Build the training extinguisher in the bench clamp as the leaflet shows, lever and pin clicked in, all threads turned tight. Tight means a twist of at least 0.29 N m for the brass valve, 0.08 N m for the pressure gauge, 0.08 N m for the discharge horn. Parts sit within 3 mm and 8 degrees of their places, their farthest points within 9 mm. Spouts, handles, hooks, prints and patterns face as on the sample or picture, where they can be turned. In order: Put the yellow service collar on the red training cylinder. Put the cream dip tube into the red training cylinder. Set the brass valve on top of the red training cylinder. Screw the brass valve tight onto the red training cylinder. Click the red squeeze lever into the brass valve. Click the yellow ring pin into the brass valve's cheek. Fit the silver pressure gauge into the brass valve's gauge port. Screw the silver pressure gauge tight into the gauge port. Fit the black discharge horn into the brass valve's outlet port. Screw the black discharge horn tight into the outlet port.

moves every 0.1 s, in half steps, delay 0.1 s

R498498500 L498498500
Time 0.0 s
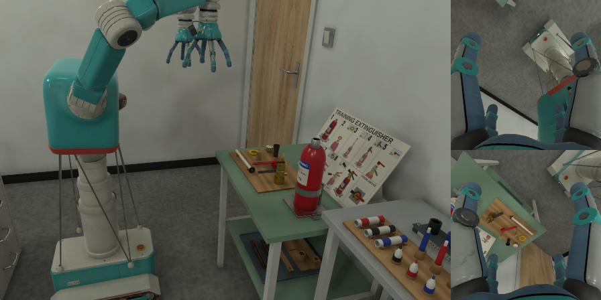C525 R491552520499600500472500596126t500427623i572500623m500572623r428500623e433522482 L464565603500600500528500404126t500573623i573500623m500427623r427500623e412526652

R498490500e508504494 L498492500e506502506
R496476500e519504485 L498476498e517502511
R496460498e525496483 L498458498e521494511
R498450498e527490487 L498450498e518484507
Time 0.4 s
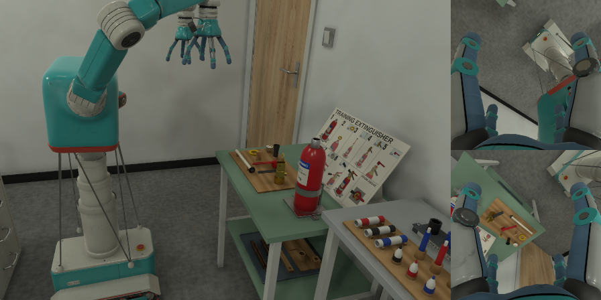C525 R490546520499600500472500596126t500427623i572500623m500572623r428500623e437522480 L464558603500600500528500404126t500573623i573500623m500427623r427500623e414526653

R498450498e528488491 L498450500e514480503
R500458500e526490493 L498458500e514482503
R500470500e518488495 L500472500e514490505
R500486500 Le512502503
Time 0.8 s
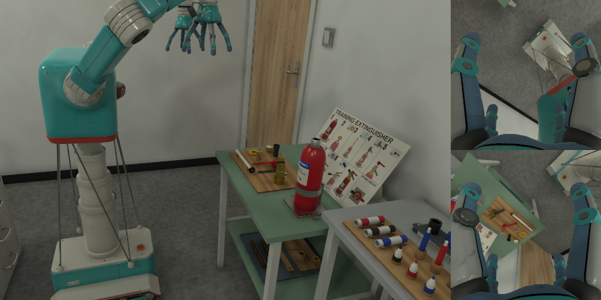C525 R491539519500600500472500596126t500427623i572500623m500572623r428500623e442519478 L464551603500600500528500404126t500573623i573500623m500427623r427500623e417522654

hold
hold
hold
hold
hold
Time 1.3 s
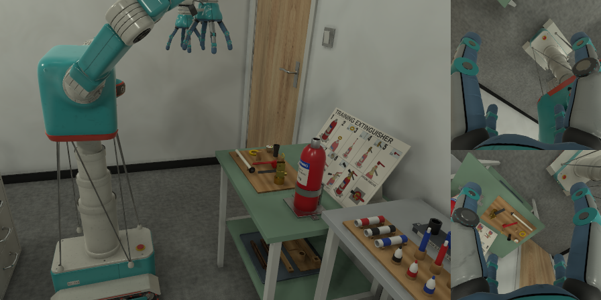C525 R491539519499600500472500596126t500427623i572500623m500572623r428500623e442519478 L464551603500600500528500404126t500573623i573500623m500427623r427500623e418523654

B499500495
B499500487
B498500477
L496496496 B497499468
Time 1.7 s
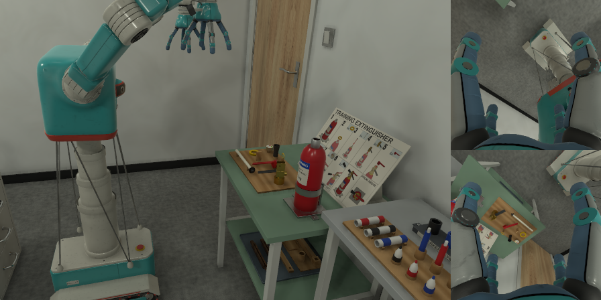C525 R487539515499600500476500597126t500427623i572500623m500572623r428500623e438519476 L464551599500600500524500403126t500573623i573500623m500427623r427500623e420523652

R496498496 B496498461
B495497454
R500498498 B494496446
B494494438
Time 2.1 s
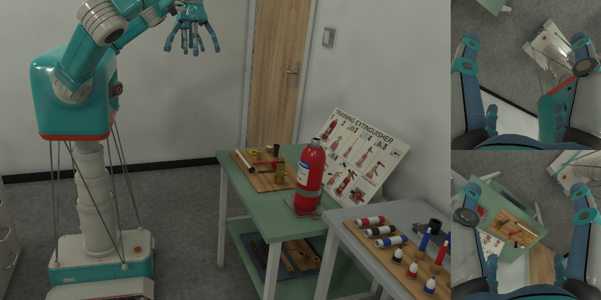C525 R477539502499600500487500599126t500427623i572500623m500572623r428500623e423519468 L463551589500600500513500401126t500573623i573500623m500427623r427500623e426523646

L500498498 B493493431
B493491425
R498498500 B492489418
L498496498 B492487413
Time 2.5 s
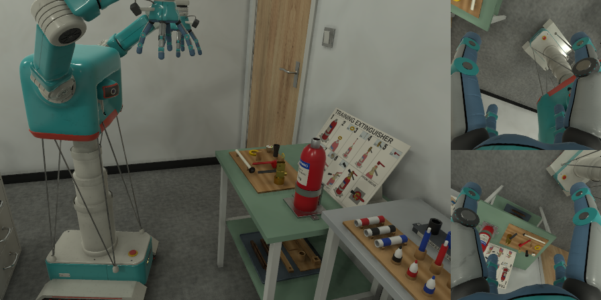C525 R457539483499600500506500600126t500427623i572500623m500572623r428500623e397519460 L460551571500600500494500400126t500573623i573500623m500427623r427500623e435523634

R498498500 B492484407
B493482402
L500498498 B494480400
B495478399
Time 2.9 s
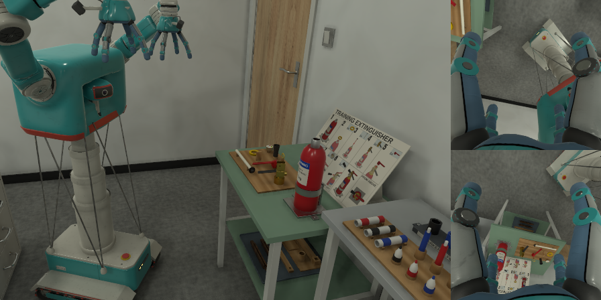C525 R428539465499600500529500596126t500427623i572500623m500572623r428500623e365519457 L452551550500600500471500404126t500573623i573500623m500427623r427500623e441523617

B496475404
B496473410
R500496500 B496470416
B496468423
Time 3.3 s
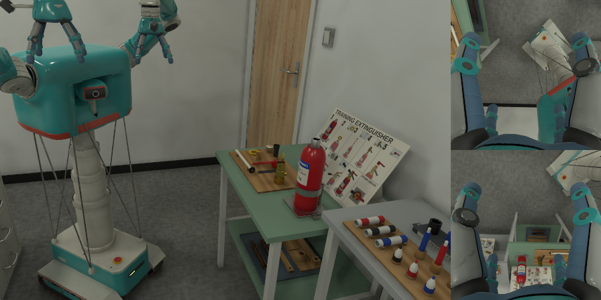C525 R397539454499600500551500586126t500427623i572500623m500572623r428500623e334519461 L440551530500600500449500414126t500573623i573500623m500427623r427500623e447523598

B496466427
B495463435
B495461441
R502498502 B496460443
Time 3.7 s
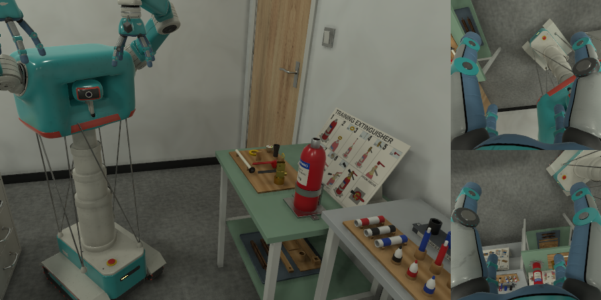C525 R372539450499600500566500575126t500427623i572500623m500572623r428500623e312519469 L429551517499600500434500425126t500573623i573500623m500427623r427500623e447523583

B497458452
B498455472
R506498502 L506498502 B497454483
B497453489
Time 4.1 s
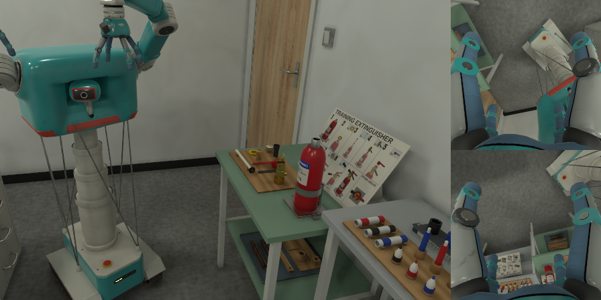C525 R358539449499600500574500567126t500427623i572500623m500572623r428500623e300519475 L422551510499600500426500433126t500573623i573500623m500427623r427500623e447523573

R498496502
hold
L498498502
hold
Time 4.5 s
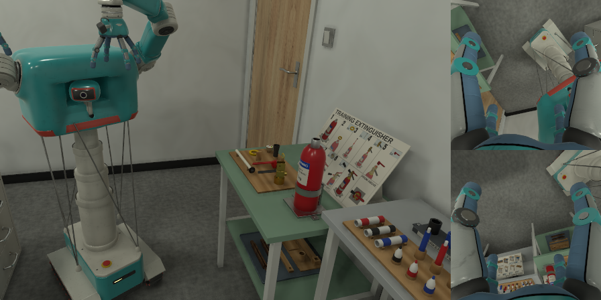C525 R356539449499600500575500566126t500427623i572500623m500572623r428500623e299519476 L421551509500600500425500434126t500573623i573500623m500427623r427500623e447523572

hold
hold
B502500498
B510500490
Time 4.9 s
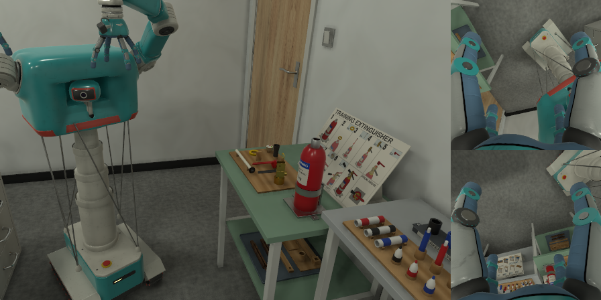C525 R358539449500600500574500567126t500427623i572500623m500572623r428500623e300519475 L422551509500600500426500433126t500573623i573500623m500427623r427500623e448523572

B521500472
R496500494 B532498460
B543497474
B551497467
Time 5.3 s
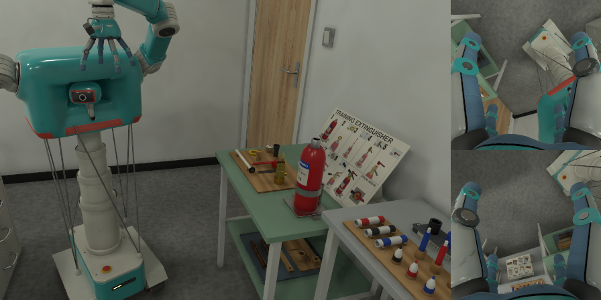C525 R348539440500600500582500557126t500427623i572500623m500572623r428500623e295519473 L420551491500600500418500443126t500573623i573500623m500427623r427500623e454523550

L504500498 B558497457
B562495451
B562494452
R500496500 B561493457
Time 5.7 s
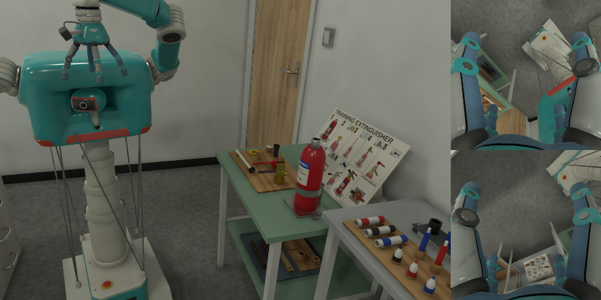C525 R337539421500600501592500538126t500427623i572500623m500572623r428500623e291519466 L417551456500600500408500462126t500573623i573500623m500427623r427500623e462523512

R500496502 B556491466
B549490473
B540489482
R500496506 L500494506 B530488493
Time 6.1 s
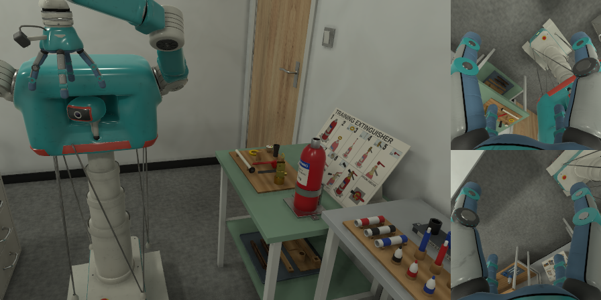C525 R328539409500600501597500526126t500427623i572500623m500572623r428500623e288519460 L413551434500600501403500474126t500573623i573500623m500427623r427500623e464523479

L500494508 B518487506
hold
R500494508
hold
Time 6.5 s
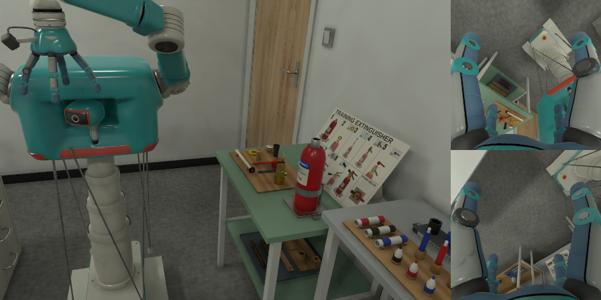C525 R332539405499600501596500527126t500427623i572500623m500572623r428500623e290519454 L415551431499600500404500473126t500573623i573500623m500427623r427500623e466523476

hold
R498500498
hold
hold
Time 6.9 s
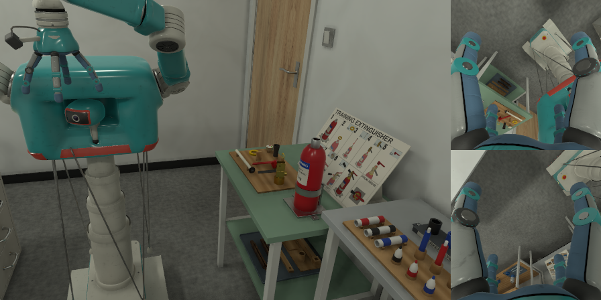C525 R331539405500600501596500527126t500427623i572500623m500572623r428500623e291519454 L415551431500600500404500473126t500573623i573500623m500427623r427500623e466523476

hold
hold
hold
B500500502
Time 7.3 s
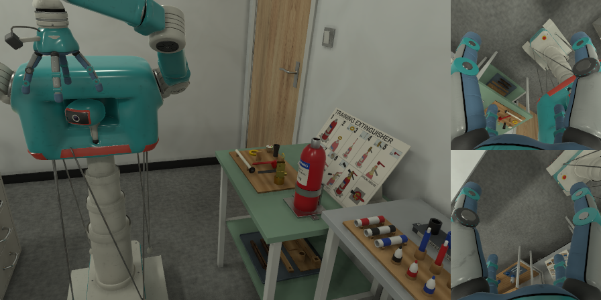C525 R331539405500600501596500527126t500427623i572500623m500572623r428500623e290519454 L415551430500600500404500473126t500573623i573500623m500427623r427500623e466523476

B502500508
B506500518
B510500531
R504498498 B513501545
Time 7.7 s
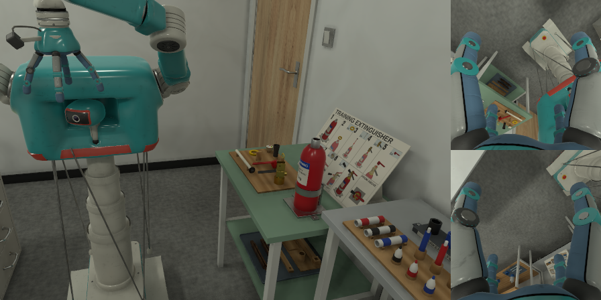C525 R335539401500600500595500530126t500427623i572500623m500572623r428500623e293519448 L418551429500600500405500470126t500573623i573500623m500427623r427500623e468523476

L504498500 B517502553
B520504559
R502500498 B523506565
L502498500 B525507568
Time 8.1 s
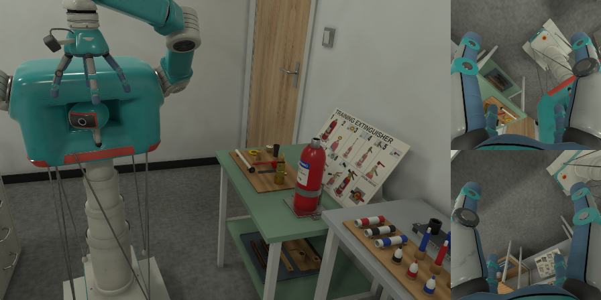C525 R361539384500600500588500547126t500427623i572500623m500572623r428500623e312519424 L438551428500600500412500453126t500573623i573500623m500427623r427500623e478523482

B528509565
B529512561
B530514557
B530516557
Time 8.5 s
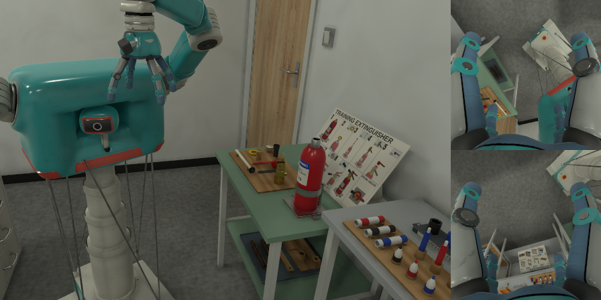C525 R402539369499600500574500567126t500427623i572500623m500572623r428500623e344519395 L465551429500600500426500433126t500573623i573500623m500427623r427500623e491523493

R500496502 B530518557
B530520555
L500498502 B531522552
B529524547
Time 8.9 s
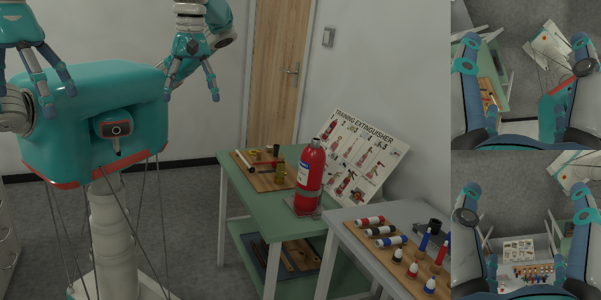C525 R441539363499600500557500582126t500427623i572500623m500572623r428500623e379519375 L490551436500600500443500418126t500573623i573500623m500427623r427500623e500523504

B527526542
B524528534
B520529525
B517531517
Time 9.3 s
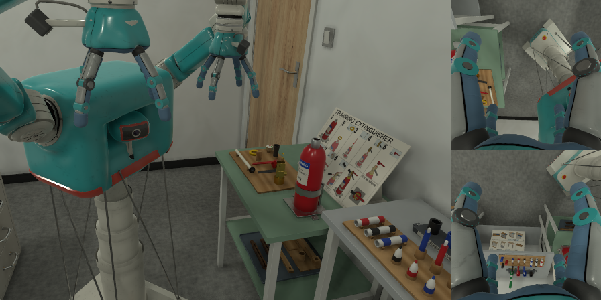C525 R473539364499600500542500591126t500427623i572500623m500572623r428500623e409519365 L508551444499600500458500409126t500573623i573500623m500427623r427500623e506523512

R494496502 B513532507
L496496500 B508534497
B504535487
R490496500
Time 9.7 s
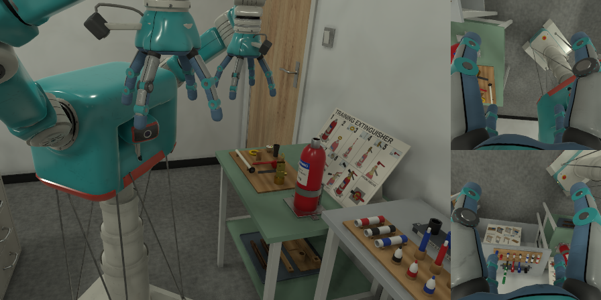C525 R482539364499600500538500593126t500427623i572500623m500572623r428500623e418519362 L514551446499600500462500407126t500573623i573500623m500427623r427500623e509523514

hold
L498498500
hold
hold
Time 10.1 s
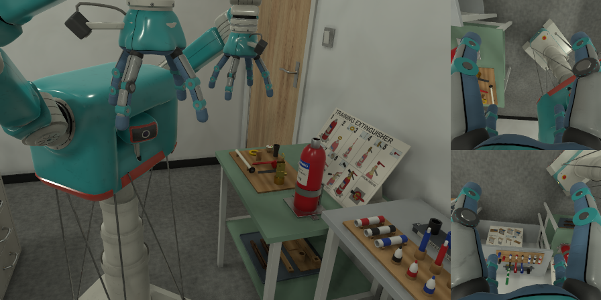C525 R479539363499600500540500592126t500427623i572500623m500572623r428500623e415519363 L512551444500600500460500408126t500573623i573500623m500427623r427500623e510523512

hold
hold
R498496502
hold
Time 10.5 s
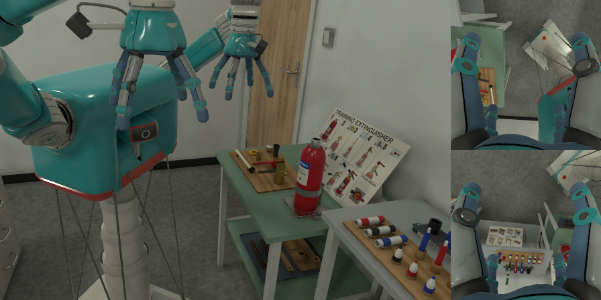C525 R479539363499600500540500592126t500427623i572500623m500572623r428500623e415519363 L512551444500600500460500408126t500573623i573500623m500427623r427500623e510523512

L498498502t500497500i497500500m500503500r503500500 B500500500
R498498500 L501504512t500489500i489500500m500511500r511500500
L505514528t500488500i488500500m500512500r512500500e516490537
L507528554t500490500i489500500m500511500r511500500e529492565
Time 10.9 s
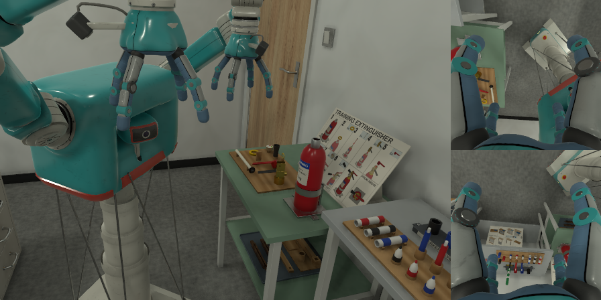C525 R479539363499600500540500592126t500427623i572500623m500572623r428500623e415519363 L513554448500600500460500408110t500562623i562500624m500438624r438500624e512522516

L510540576t500493500i489500500m500511500r511500500e542504584
L516552587t500494500i489500500m500511500r511500500
L519554591t500495500i489500500m500511500r511500500
L515554593t500495500i489500500m500511500r511500500
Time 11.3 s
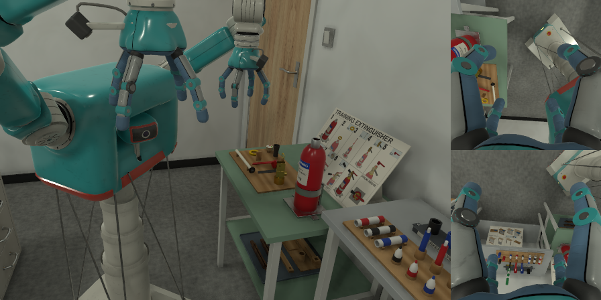C525 R479539363499600500540500592126t500427623i572500623m500572623r428500623e415519363 L517564464500600500460500408093t500555624i551500623m500449623r449500623e521525535

L513554593t500493500i490500500m500510500r510500500
R498496502 L515554593t500492500i496500500m500504500r504500500
L515554593t500491500i495500500m500505500r505500500
R498498500 L515554593t500492500e501526594
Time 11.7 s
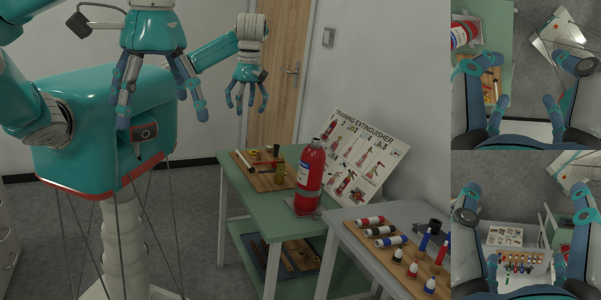C525 R479539363499600500540500592126t500427623i572500623m500572623r428500623e415519363 L520576484500600500460499408077t500547624i543500624m500457624r457500624e525531557

L515554593500502500500t500495499i485500497m500515497r515500497e493526594
L515552593t500499500i499500500m500501500r501500500e491536593
L515554593t500499500e486542591
L517554593t500499500i506500501m500494501r494500501
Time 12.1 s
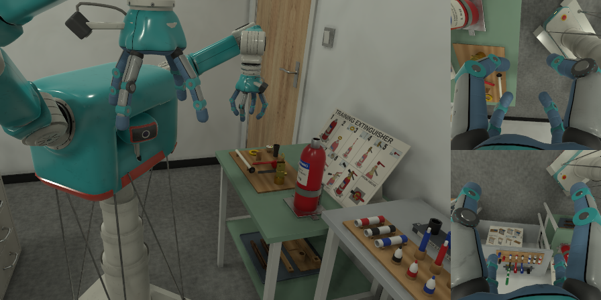C525 R479539363499600500540500592126t500427623i572500623m500572623r428500623e415519363 L524588504500600499459499409067t500542623i538500623m500462623r462500623e523539577

L517554591
L515554593502500500500
L515554593
L517554593
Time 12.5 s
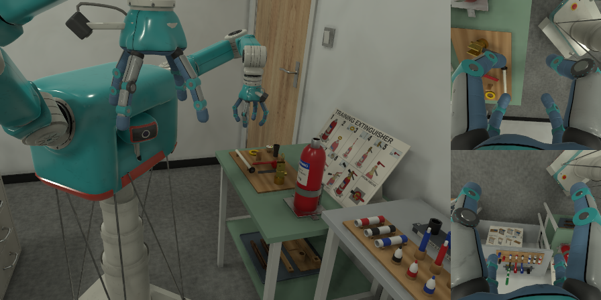C525 R479539363499600500540500592126t500427623i572500623m500572623r428500623e415519363 L528601525500600500459500409068t500541623i541500623m500459623r459500623e515545596

L515554593
L515554593
L517554593
L517554593
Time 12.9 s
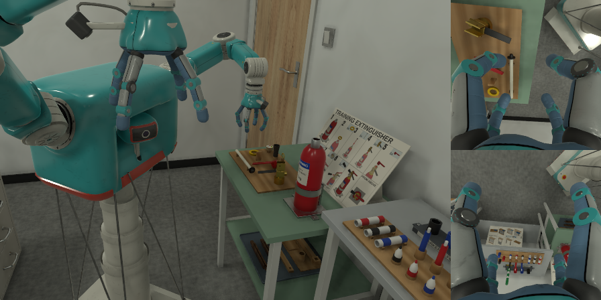C525 R479539363499600500540500592126t500427623i572500623m500572623r428500623e415519363 L532613545500600500459500409068t500541623i541500623m500459623r459500623e501549610

L515554593
L515554593500502500500
L517554591
L517554591
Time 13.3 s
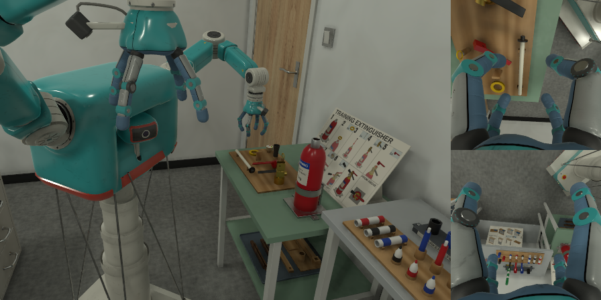C525 R479539363499600500540500592126t500427623i572500623m500572623r428500623e415519363 L536625565499600499459499409068t500541623i541500623m500459623r459500623e490549616

L517554593
L517554593
L515554593
L515554593
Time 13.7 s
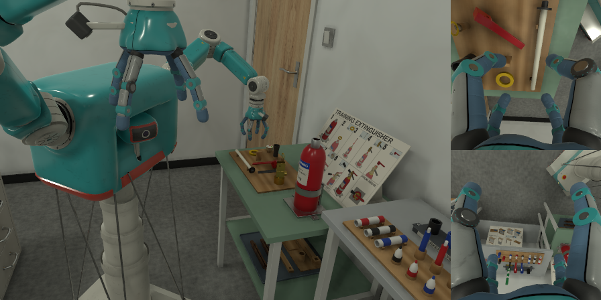C525 R479539363499600500540500592126t500427623i572500623m500572623r428500623e415519363 L540639587499600499459499409068t500541623i541500623m500459623r459500623e486548618

L517554593
L516552589
L514550583
L511538568
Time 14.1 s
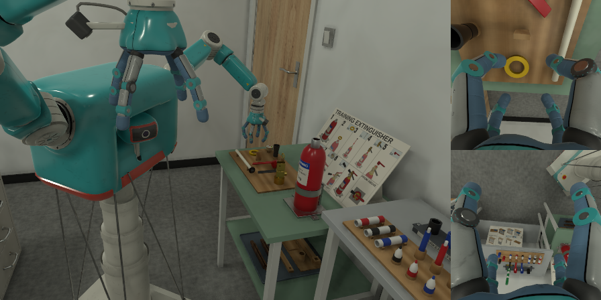C525 R479539363499600500540500592126t500427623i572500623m500572623r428500623e415519363 L543650604500600499459499409068t500541623i541500623m500459623r459500623e488551618

L508526546
L503512524
L500502508
hold
